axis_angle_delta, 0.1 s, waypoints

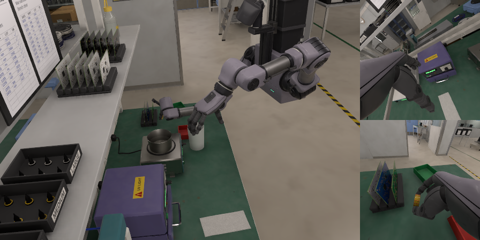R 613 -349 88, 38 -33 -87, -72 -69 -5, 17, tips 14 24 124, 22 67 126, 5 45 63, -12 42 56, -28 40 51. L 593 425 482, 0 0 -100, -100 0 0, 96, tips 15 12 123, 26 -105 124, 5 -106 125, -16 -106 122, -40 -102 103. Base. Camera 902 1286 1083, -20 -82 -53, -95 29 -9

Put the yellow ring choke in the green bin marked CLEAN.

right position: -0.4 -0.5 0.0; gripper: 0.1; thumb: 0.2 1.2 -0.3; index: -0.1 -1.2 -0.3; middle: 0.0 0.0 0.0; ring: 0.0 0.0 0.0; little: 0.0 0.0 0.0
left position: 0.0 0.0 0.0; thumb: 0.0 0.0 0.0
base: 0.0 0.0 0.0
